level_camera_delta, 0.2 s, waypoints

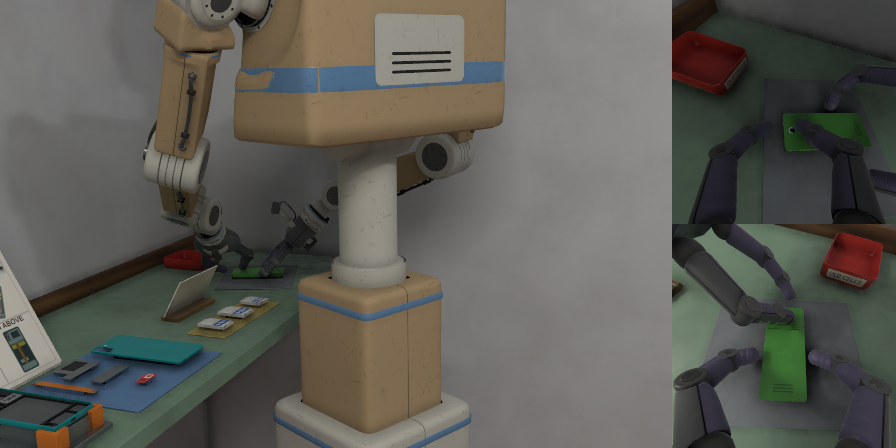R -173 440 1650, -72 70 1, 2 0 100, 52, tips 0 -35 133, 0 34 134. L -237 429 1650, 14 65 74, 99 -15 -6, 25, tips 0 21 147, 0 -21 146. Base. Camera 456, -1 20 98, 100 3 0

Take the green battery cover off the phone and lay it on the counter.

R500500500500500500498t500503499i500498499 L500517496496499504503t500503501
